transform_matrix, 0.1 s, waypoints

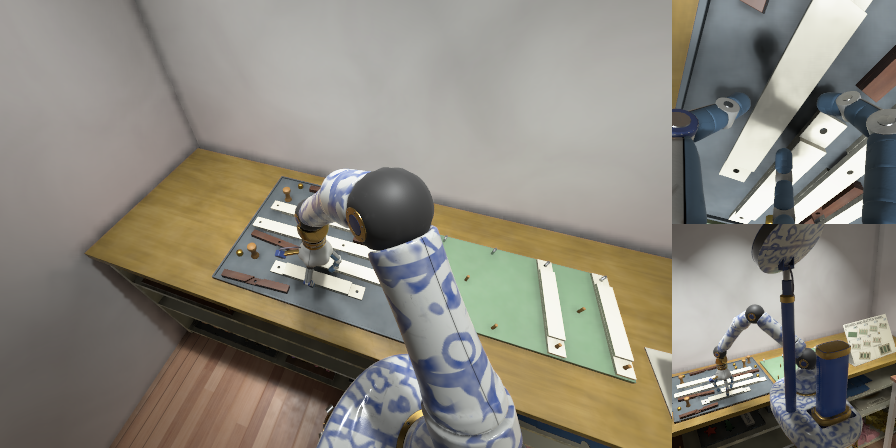R 383 362 50, 0 0 -100, 100 0 0, 67, tips 0 -42 147, 36 20 146, -36 20 147. Base. Camera 12 176 773, 60 21 -78, 33 -94 0
matrix: -0.002 1.000 0.002 0.383 1.000 0.002 0.002 0.362 0.002 0.002 -1.000 0.050; gripper: 0.067; thumb: 0.000 -0.042 0.147; index: 0.036 0.020 0.146; middle: -0.036 0.020 0.147
base: 0.000 0.000 0.000

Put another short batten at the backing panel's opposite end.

matrix: -0.005 1.000 0.002 0.384 1.000 0.005 0.003 0.362 0.003 0.002 -1.000 0.034; gripper: 0.066; index: 0.035 0.021 0.146; middle: -0.035 0.021 0.147
